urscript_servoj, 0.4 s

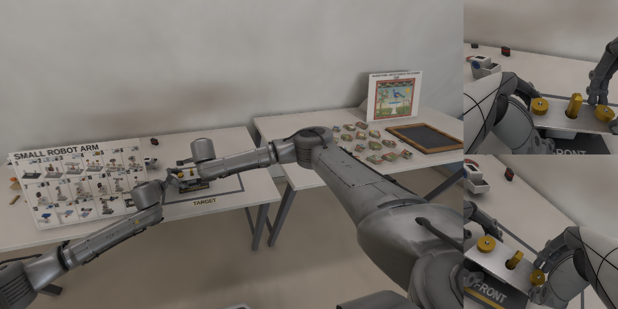R joints 72 30 -87 97 35 -72 93, 685 9 74, 1 -1 -100, 100 3 1, 32, tips 15 26 134, 25 75 136, 6 75 135, -11 43 72. L joints 34 42 -61 101 1 -44 119, 681 100 30, 26 -62 -73, -94 -34 -5, 55, tips 13 -18 134, 25 -90 135, 7 -89 135, -11 -44 70. Torso joints 670. Base. Camera 136 -16 637, 74 -15 -66, -20 -98 0
servoj([1.2541, 0.5296, -1.5139, 1.6930, 0.6154, -1.2628, 1.6157]) # right
rq_move(176) # right
set_thumb([0.015, 0.026, 0.134]) # right
set_index([0.025, 0.075, 0.136]) # right
set_middle([0.006, 0.075, 0.135]) # right
set_ring([-0.011, 0.043, 0.072]) # right
servoj([0.5933, 0.7356, -1.0665, 1.7641, 0.0165, -0.7647, 2.0714]) # left
rq_move(119) # left
set_thumb([0.013, -0.018, 0.134]) # left
set_index([0.025, -0.090, 0.135]) # left
set_middle([0.007, -0.089, 0.135]) # left
set_ring([-0.011, -0.044, 0.070]) # left
set_torso([0.670])
set_base([0.000, 0.000, 0.0000])

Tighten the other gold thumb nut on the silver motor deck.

servoj([1.2508, 0.5589, -1.5139, 1.7008, 0.6258, -1.1750, 1.5253]) # right
rq_move(179) # right
set_thumb([0.015, 0.028, 0.134]) # right
set_index([0.025, 0.072, 0.136]) # right
set_middle([0.006, 0.073, 0.135]) # right
set_ring([-0.011, 0.043, 0.071]) # right
servoj([0.5859, 0.7256, -1.0698, 1.7467, 0.0005, -0.7594, 2.0698]) # left
rq_move(103) # left
set_thumb([0.012, -0.012, 0.134]) # left
set_middle([0.007, -0.091, 0.135]) # left
set_ring([-0.011, -0.044, 0.069]) # left
set_base([0.000, 0.000, 0.0001])
